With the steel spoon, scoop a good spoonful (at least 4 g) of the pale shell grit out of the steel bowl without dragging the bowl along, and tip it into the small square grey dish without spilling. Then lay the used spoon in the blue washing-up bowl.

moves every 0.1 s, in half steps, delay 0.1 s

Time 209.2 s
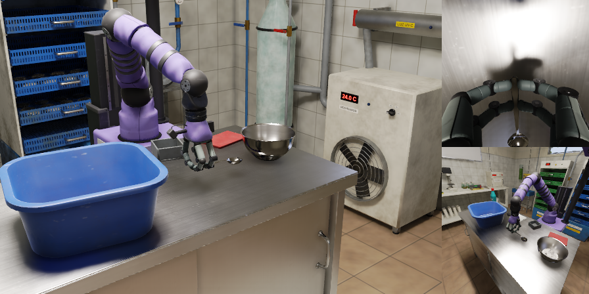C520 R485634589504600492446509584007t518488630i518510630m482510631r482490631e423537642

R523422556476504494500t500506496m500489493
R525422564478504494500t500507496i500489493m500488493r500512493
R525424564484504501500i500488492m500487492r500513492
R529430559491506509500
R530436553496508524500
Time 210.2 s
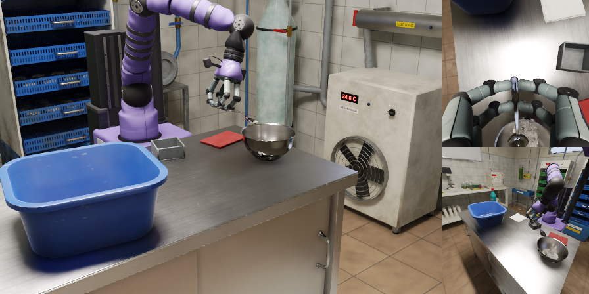C520 R500600616465589472450507587007t518488630i518510630m482510631r482490631e445528661

R529490533491508539500
R524496530491506533500
R516498521492502523500
R511502513495500514500
R505502508497500506500
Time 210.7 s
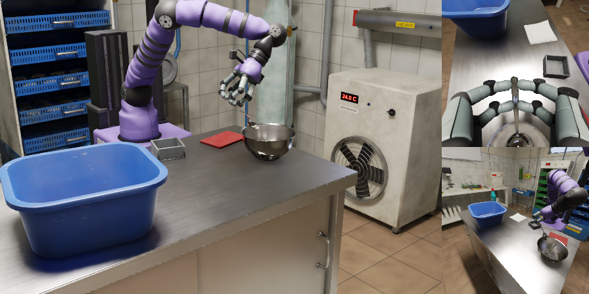C520 R505598623441575468453501588007t518488630i518510630m482510631r482490631e461537659

hold
hold
hold
hold
hold
R500500502
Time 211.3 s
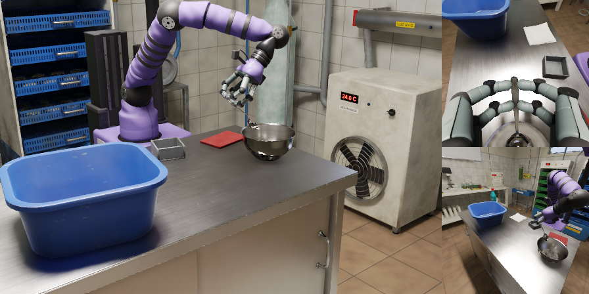C520 R505598623441574468453501588007t518488630i518510630m482510631r482490631e462537659

hold
R498498504
hold
R500500498
R500502496
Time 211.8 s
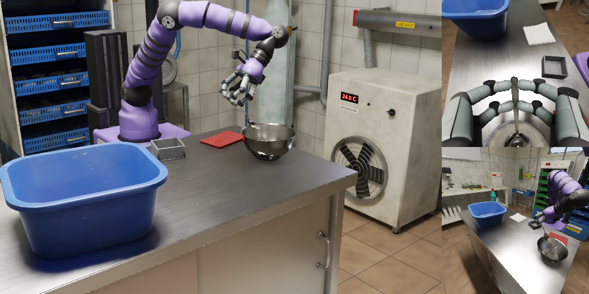C520 R505598624441574468453501588007t518488630i518510630m482510631r482490631e462537659

R506508501497502506500e517506510
R513520507493502511500e539514517
R527536516488500519500e559528517
R531544519486500525500e571546510
R529548519486502525500
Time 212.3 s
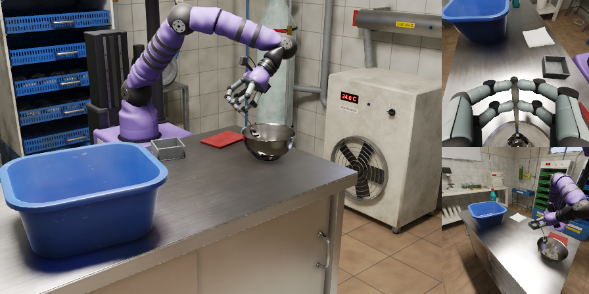C520 R510605626431563463454501589007t518488630i518510630m482510631r482490631e474543662

R523548516488502519500
R511542511493500511500
R507538507
R508532505504498494500
R508524505507500487500
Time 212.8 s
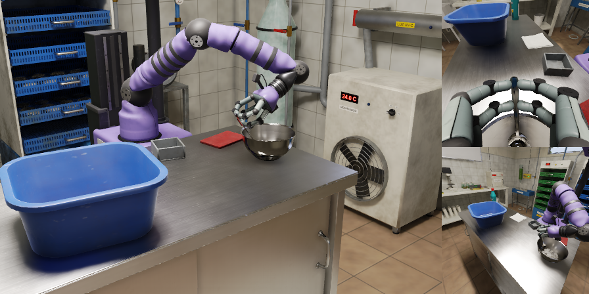C520 R514617628427556462454501589007t518488630i518510630m482510631r482490631e483552661

R509518507510500483500
R513516507512500479500
R517516510512500479500
R519518512512500479500
R515522509514500475500
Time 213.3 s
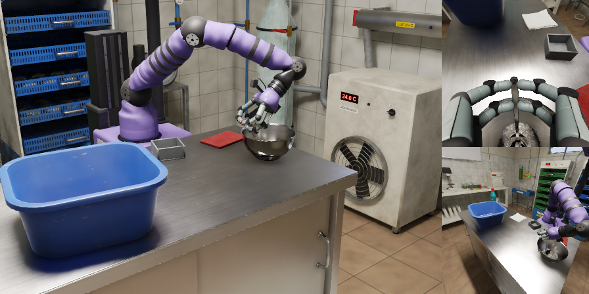C520 R519623631440573468454501589007t518488630i518510630m482510631r482490631e479549659

R506526503515500471500
R504518500517502469500
R508510505519502467500
R510504505517500467500
R508500505517500467500
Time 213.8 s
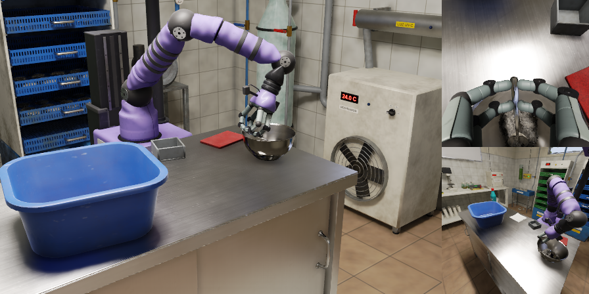C520 R522627632464592482455500589007t518488630i518510630m482510631r482490631e468543655

R502496502517500469500
R494492503517500471500
R488490495517500471500
R483490487515500471500
R481492486517500471500
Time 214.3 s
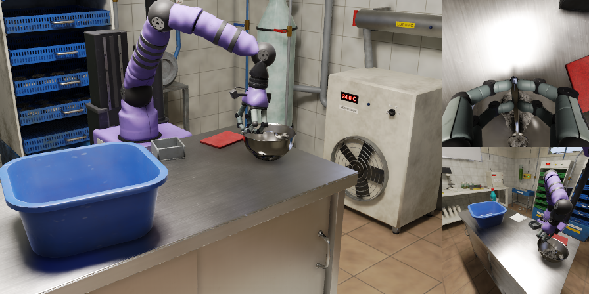C520 R520626632489599494455500589007t518488630i518510630m482510631r482490631e451535654

R483494490519500469500
R487498491517500469500
R487500493517500469500e437496481
R490502497519500469500
R490502497519500469500
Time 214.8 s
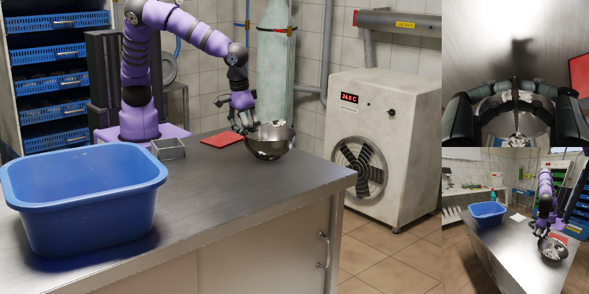C520 R518625630518598510455499589007t518488630i518510630m482510631r482490631e434533650

R494500497514500473500
R498498500510500481500
R498498500505500490500
R498498502502500496500
hold
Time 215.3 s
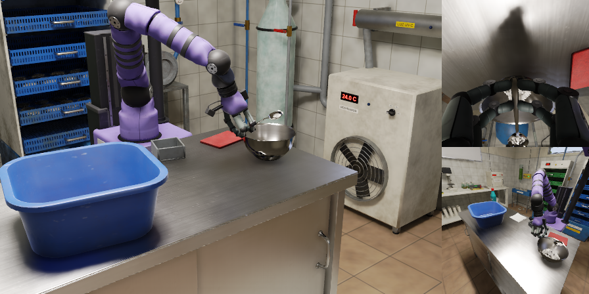C520 R517625630533593518455499589007t518488630i518510630m482510631r482490631e425534647

hold
R502500502
hold
Rt500508495i500488493r500514491
R498500498
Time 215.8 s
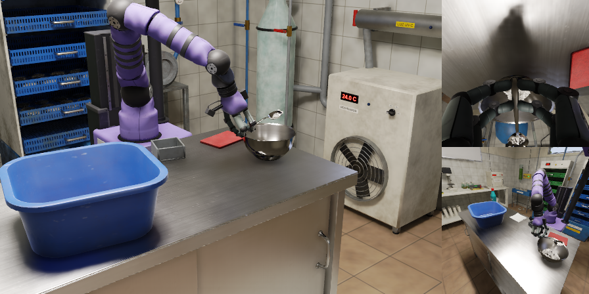C520 R517625630532593518455499589007t518488630i518510630m482510631r482490631e425534647

R492500497500498500500
R484502495500496500500
R473502492500492500500
R461504489500488502500
R449506486498484502500
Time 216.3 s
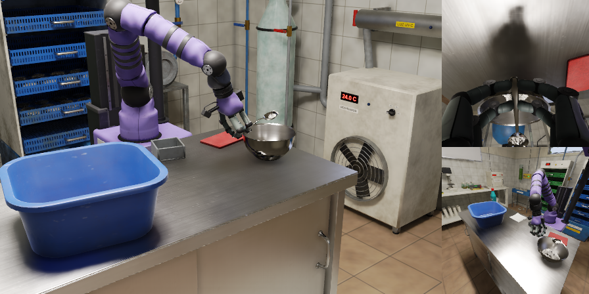C520 R511626628531593520450498586007t518488630i518510630m482510631r482490631e422535646

R441506483498480500500
R431504486500476500500e442522477
R427506480500476502500e429538464
R424508475500476502500e425548463
R424508477502474500500e425552465
